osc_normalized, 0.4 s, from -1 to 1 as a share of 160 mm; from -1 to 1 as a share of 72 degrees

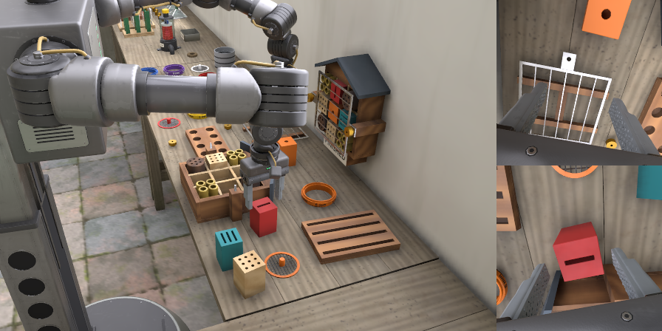R 480 -131 899, 0 0 -100, -97 -25 0, 74. L 640 263 949, 0 0 -100, -100 -7 0, 74. Base. Camera 231 -1013 1585, 19 82 -54, 97 -23 0

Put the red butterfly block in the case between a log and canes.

[-0.004, -0.001, -0.037, 0.000, 0.000, 0.000, -0.15, 0.000, 0.000, 0.000, 0.000, 0.000, 0.000, -0.35, 0.000, 0.000, 0.000]
